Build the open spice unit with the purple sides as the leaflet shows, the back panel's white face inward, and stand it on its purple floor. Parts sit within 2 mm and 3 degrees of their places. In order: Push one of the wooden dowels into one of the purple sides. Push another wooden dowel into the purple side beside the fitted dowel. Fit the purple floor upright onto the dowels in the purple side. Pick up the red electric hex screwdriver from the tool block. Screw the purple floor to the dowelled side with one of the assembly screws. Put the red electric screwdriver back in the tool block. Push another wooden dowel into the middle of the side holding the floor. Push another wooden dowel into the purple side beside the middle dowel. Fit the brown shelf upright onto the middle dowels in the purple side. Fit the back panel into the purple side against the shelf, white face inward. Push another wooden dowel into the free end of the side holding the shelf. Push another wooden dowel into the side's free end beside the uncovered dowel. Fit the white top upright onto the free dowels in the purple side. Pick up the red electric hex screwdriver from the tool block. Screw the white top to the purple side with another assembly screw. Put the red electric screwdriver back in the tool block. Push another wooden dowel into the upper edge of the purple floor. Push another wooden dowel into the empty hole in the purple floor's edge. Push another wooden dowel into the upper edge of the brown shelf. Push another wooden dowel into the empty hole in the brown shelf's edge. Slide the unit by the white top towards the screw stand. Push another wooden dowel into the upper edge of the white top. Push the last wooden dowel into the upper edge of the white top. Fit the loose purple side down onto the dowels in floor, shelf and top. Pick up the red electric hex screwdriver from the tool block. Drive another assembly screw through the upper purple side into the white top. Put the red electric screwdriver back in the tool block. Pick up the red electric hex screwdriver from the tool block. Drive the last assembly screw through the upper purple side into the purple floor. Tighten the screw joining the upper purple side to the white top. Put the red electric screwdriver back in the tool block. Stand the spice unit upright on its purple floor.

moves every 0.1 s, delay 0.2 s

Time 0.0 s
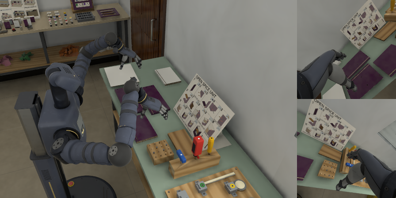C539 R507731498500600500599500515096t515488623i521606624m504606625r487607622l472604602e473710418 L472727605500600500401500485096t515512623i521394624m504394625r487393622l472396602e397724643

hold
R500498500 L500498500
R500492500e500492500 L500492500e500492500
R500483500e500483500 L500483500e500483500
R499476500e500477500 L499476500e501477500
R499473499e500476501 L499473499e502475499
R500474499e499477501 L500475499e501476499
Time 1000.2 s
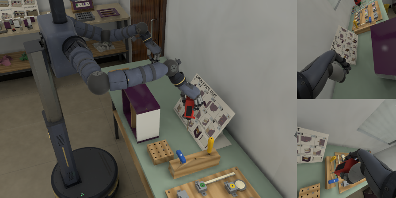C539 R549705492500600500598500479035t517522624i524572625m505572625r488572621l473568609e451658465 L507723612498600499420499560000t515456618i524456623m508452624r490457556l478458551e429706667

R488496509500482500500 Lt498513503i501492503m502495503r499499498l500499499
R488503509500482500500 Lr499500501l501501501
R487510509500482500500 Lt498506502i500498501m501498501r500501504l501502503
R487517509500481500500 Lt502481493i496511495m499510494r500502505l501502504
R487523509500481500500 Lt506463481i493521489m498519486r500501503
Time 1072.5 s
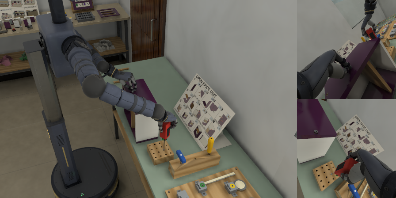C539 R521752499498600501559500580035t514522624i521572625m504572625r488571621l472569610e447661463 L477744569548586485418550528000t514452621i524452625m506446627r490459563l479460557e404736656

hold
hold
hold
Rt503539485r500494499
hold
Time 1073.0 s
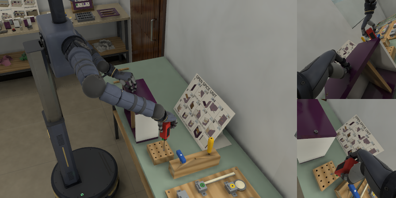C539 R521752499498600501559500580035t514522624i521572625m504572625r488571621l472569610e447661463 L477744569548586485418550528000t514452621i524452625m506446627r490459563l479460557e404736656

hold
hold
hold
hold
hold
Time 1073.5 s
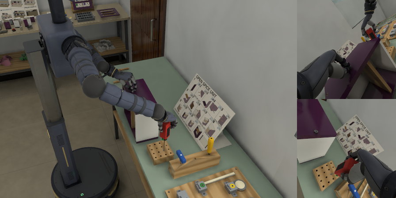C539 R521752499498600501559500580035t514522624i521572625m504572625r487570622l472569610e447661463 L477744569548586485418550528000t514452621i524452625m506446627r490459563l479460557e404736656

hold
hold
hold
hold
hold
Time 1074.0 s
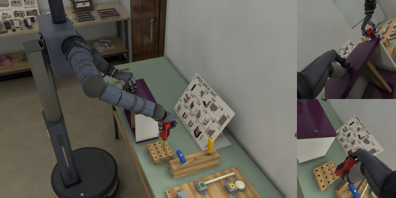C539 R521752499498600501559500580035t514522624i521572625m504572625r487570622l472569610e447661463 L477744569548586485418550528000t514452621i524452625m506446627r490459563l479460557e404736656

hold
hold
hold
hold
hold
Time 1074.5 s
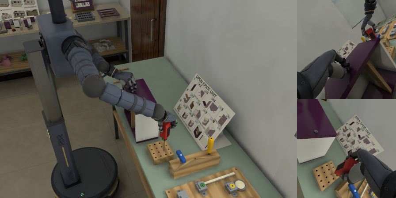C539 R521752499498600501559500580035t514522624i521572625m504572625r487570622l472569610e447661463 L477744569548586485418550528000t514452621i524452625m506446627r490459563l479460557e404736656

hold
hold
hold
hold
hold
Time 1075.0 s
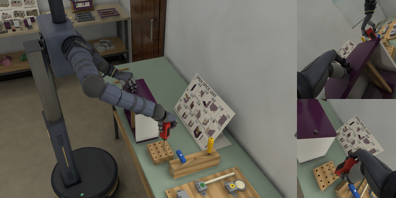C539 R521752499498600501559500580035t514522624i521572625m504572625r487570622l472569610e447661463 L477744569548586485418550528000t514452621i524452625m506446627r490459563l479460557e404736656

hold
hold
hold
hold
hold
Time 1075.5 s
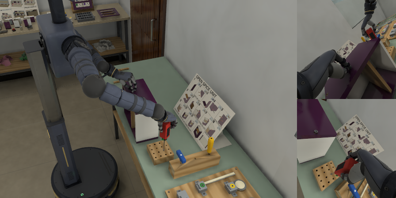C539 R521752499498600501559500580035t514522624i521572625m504572625r487570622l472569610e447661463 L477744569548586485418550528000t514452621i524452625m506446627r490459563l479460557e404736656

hold
hold
hold
Rt504539485i500476493
hold
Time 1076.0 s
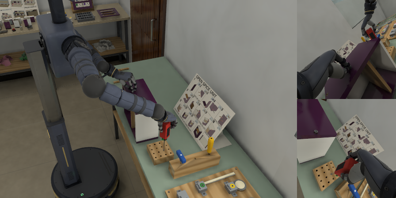C539 R521752499498600501559500580035t514522624i521572625m504572625r487570622l472569610e447661463 L477744569548586485418550528000t514452621i524452625m506446627r490459563l479460557e404736656

hold
hold
hold
hold
hold
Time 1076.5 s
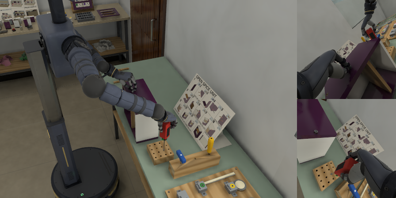C539 R521752499498600501559500580035t515522624i522572625m504572625r487570622l472569610e447661463 L477744569548586485418550528000t514452621i524452625m506446627r490459563l479460557e404736656

hold
hold
hold
hold
hold
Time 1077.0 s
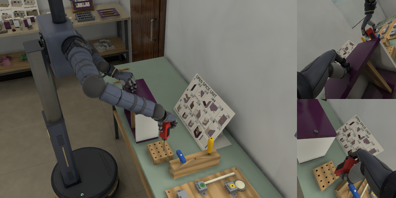C539 R521752499498600501559500580035t515522624i522572625m504572625r487570622l472569610e447661463 L477744569548586485418550528000t514452621i524452625m506446627r490459563l479460557e404736656

hold
hold
hold
hold
hold
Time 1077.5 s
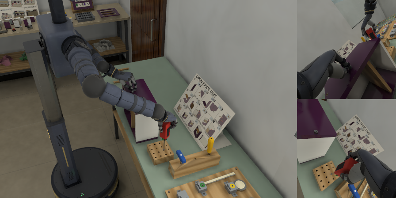C539 R521752499498600501559500580035t515522624i522572625m504572625r487570622l472569610e447661463 L477744569548586485418550528000t514452621i524452625m506446627r490459563l479460557e404736656

hold
hold
hold
hold
hold
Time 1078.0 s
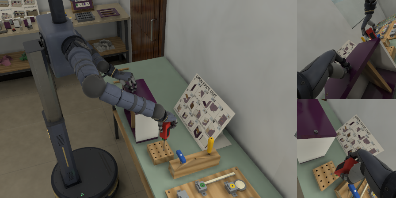C539 R521752499498600501559500580035t515522624i522572625m504572625r487570622l472569610e447661463 L477744569548586485418550528000t514452621i524452625m506446627r490459563l479460557e404736656

hold
hold
hold
hold
hold
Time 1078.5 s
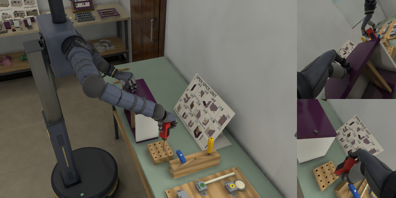C539 R521752499498600501559500580035t515522624i522572625m504572625r487570622l472569610e447661463 L477744569548586485418550528000t514452621i524452625m506446627r490459563l479460557e404736656

hold
hold
hold
hold
hold
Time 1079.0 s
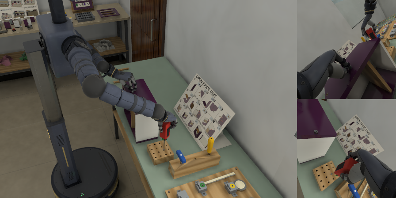C539 R521752499498600501559500580035t515522624i522572625m504572625r487570622l472569610e447661463 L477744569548586485418550528000t514452621i524452625m506446627r490459563l479460557e404736656

hold
hold
hold
hold
hold
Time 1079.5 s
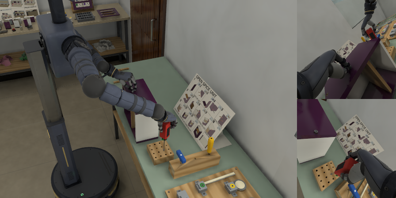C539 R521752499498600501559500580035t515522624i522572625m504572625r487570622l472569610e447661463 L477744569548586485418550528000t514452621i524452625m506446627r490459563l479460557e404736656

Rt505539485i498476492m501487496r501494498
hold
hold
hold
hold
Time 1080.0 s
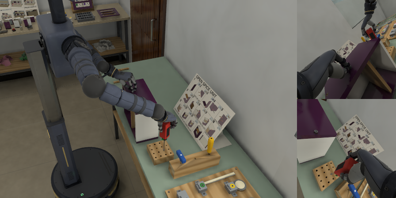C539 R521752499498600501559500580035t516522624i521572625m504572625r487569621l472569610e447661463 L477744569548586485418550528000t514452621i524452625m506446627r490459563l479460557e404736656

hold
hold
Rt502539485r501496499
hold
hold
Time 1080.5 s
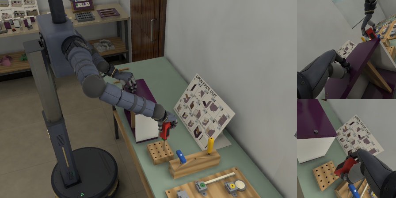C539 R521752499498600501559500580035t517521624i520572625m505572625r487569621l472569610e447661463 L477744569548586485418550528000t514452621i524452625m506446627r490459563l479460557e404736656

hold
hold
Rt501539485
hold
hold
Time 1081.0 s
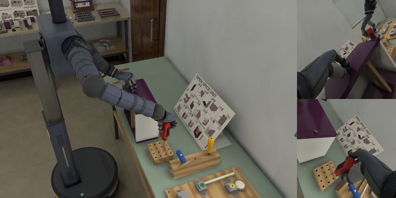C539 R521752499498600501559500580035t517521624i520572625m505572625r487569621l472569610e447661463 L477744569548586485418550528000t514452621i524452625m506446627r490459563l479460557e404736656

hold
hold
hold
hold
hold
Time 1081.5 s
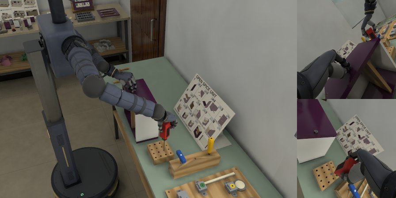C539 R521752499498600501559500580035t515521624i520572625m505572625r487570621l472569610e447661463 L477744569548586485418550528000t514452621i524452625m506446627r490459563l479460557e404736656

hold
hold
hold
hold
hold
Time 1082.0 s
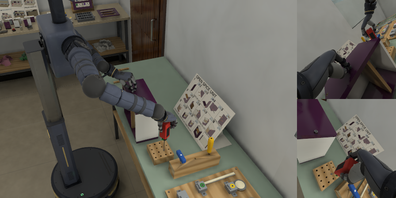C539 R521752499498600501559500580035t515521624i520572625m505572625r487570621l472569610e447661463 L477744569548586485418550528000t514452621i524452625m506446627r490459563l479460557e404736656

hold
hold
hold
hold
hold
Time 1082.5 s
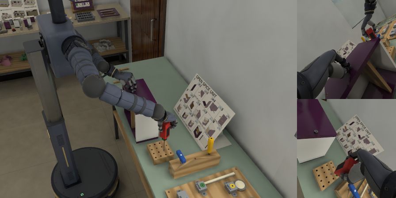C539 R521752499498600501559500580035t515521624i520572625m505572625r487570621l472569610e447661463 L477744569548586485418550528000t514452621i524452625m506446627r490459563l479460557e404736656

Rt501539485
hold
hold
hold
hold
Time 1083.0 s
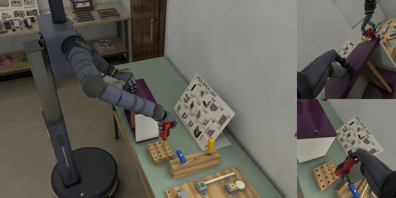C539 R521752499498600501559500580035t515521624i520572625m505572625r487570621l472569610e447661463 L477744569548586485418550528000t514452621i524452625m506446627r490459563l479460557e404736656

hold
hold
hold
hold
hold
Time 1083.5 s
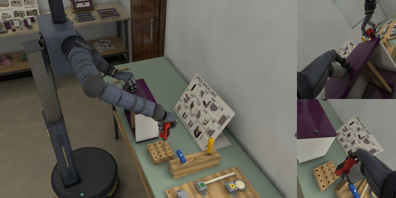C539 R521752499498600501559500580035t514521624i520572625m505572625r487570621l472569610e447661463 L477744569548586485418550528000t514452621i524452625m506446627r490459563l479460557e404736656

hold
hold
hold
hold
hold
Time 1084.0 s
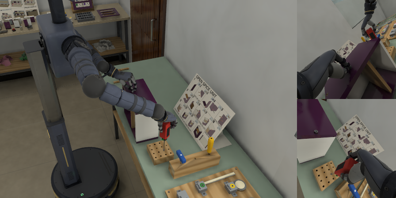C539 R521752499498600501559500580035t514521624i520572625m505572625r487570621l472569610e447661463 L477744569548586485418550528000t514452621i524452625m506446627r490459563l479460557e404736656

hold
hold
R502499499
R502495499
R502491500
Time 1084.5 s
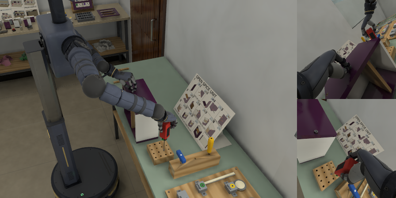C539 R521752499498600501559500580035t514521624i520572625m505572625r487570621l472569610e447661463 L477744569548586485418550528000t514452621i524452625m506446627r490459563l479460557e404736656

R502490500
hold
R502498499
hold
hold
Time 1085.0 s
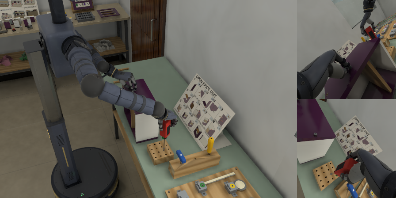C539 R521749498498600501559500580035t514521624i520572625m505572625r487570621l472569610e446659462 L477744569548586485418550528000t514452621i524452625m506446627r490459563l479460557e404736656

hold
R502492500
R502483500
R501479500
R501480500
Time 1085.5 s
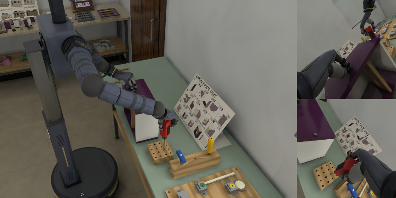C539 R522748498497600501559500580035t514521624i520572625m505572625r487570621l472569610e445659462 L477744569548586485418550528000t514452621i524452625m506446627r490459563l479460557e404736656

R501480500
R502478501
R504472505500496500500
R505466510500490500500
R506461513500486500500
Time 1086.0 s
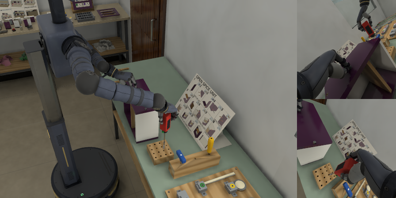C539 R521736498498600501559500580035t514521624i520572625m505572625r487570621l472569610e441655461 L477744569548586485418550528000t514452621i524452625m506446627r490459563l479460557e404736656

R507459515500484500500
R507458516500484500500t503539485r501496499
R507458516500484501500
R507458516500483501500
R506459517500483500500
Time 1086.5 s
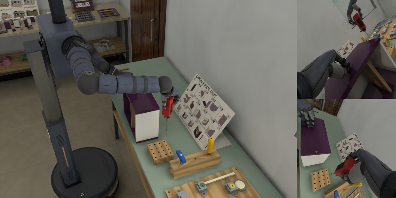C539 R523715505498600500538500592035t514521624i520572625m505572625r487570621l472569610e444656462 L477744569548586485418550528000t514452621i524452625m506446627r490459563l479460557e404736656

R505461520500483500500
R504463524500483500500
R502467529500484501500
R499472534500484501500
R496479538500485500500
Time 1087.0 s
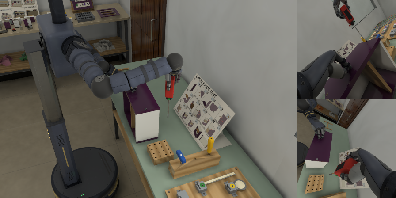C539 R525694516498600500507500600035t515521624i520572625m505572625r488570621l472569610e457665467 L477744569548586485418550528000t514452621i524452625m506446627r490459563l479460557e404736656

R494485541500487500500
R492490543499488500500
R491493543500489501500
R491496543500489501500e520503521
R491497543500489500500e519503522
